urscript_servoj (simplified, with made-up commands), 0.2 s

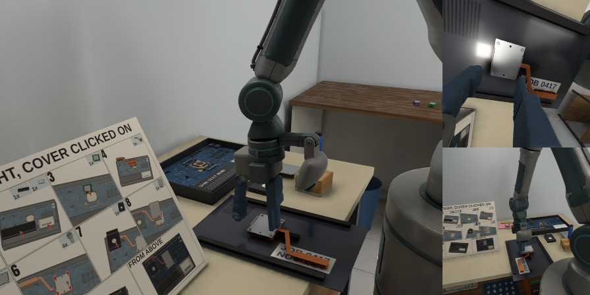R joints -27 26 132 6 28 -70, 352 174 52, -12 -1 -99, -99 -3 12, 62. Torso joints 161. Base. Camera 54 812 471, 51 -79 -35, -84 -54 -1
servoj([-0.4634, 0.4596, 2.3065, 0.1028, 0.4827, -1.2300])
rq_move(81)
set_torso([0.161])
set_base([0.000, 0.000, 0.0000])

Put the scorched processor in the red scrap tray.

servoj([-0.3929, 0.4554, 2.2785, 0.0679, 0.4839, -1.1368])
rq_move(194)
set_base([0.000, 0.000, 0.0001])
